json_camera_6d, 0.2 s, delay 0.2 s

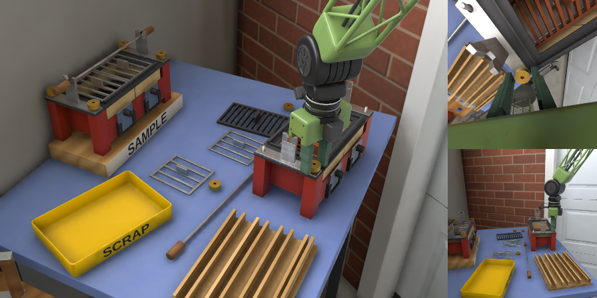R 177 37 1065, -1 80 60, 82 -34 46, 33. Base. Camera 797, 1 -80 -60
{"arm": {"position": [0.177, 0.037, 1.065], "rotation": [-0.571, -0.497, 0.653, 0.821, -0.339, 0.459], "gripper": 0.033}, "base": [0.000, 0.000, 0.000]}

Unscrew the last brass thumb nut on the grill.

{"arm": {"position": [0.176, 0.037, 1.064], "rotation": [-0.492, -0.527, 0.693, 0.870, -0.291, 0.397], "gripper": 0.000}, "base": [0.000, 0.000, 0.000]}
